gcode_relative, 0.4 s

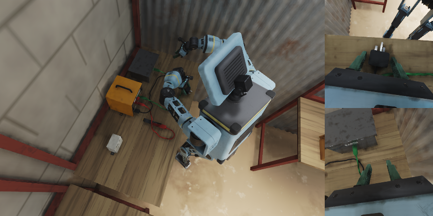R 648 -181 168, 49 28 -83, 50 -87 0, 43. L 384 -99 23, -52 -19 -83, -34 94 0, 68. Base. Camera -21 640 1302, 29 -33 -90, -65 -76 7

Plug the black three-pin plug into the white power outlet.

T2 G91 G1 X0.2 Y0.2 Z-0.4 A0.0 B0.0 C0.3 S23.3
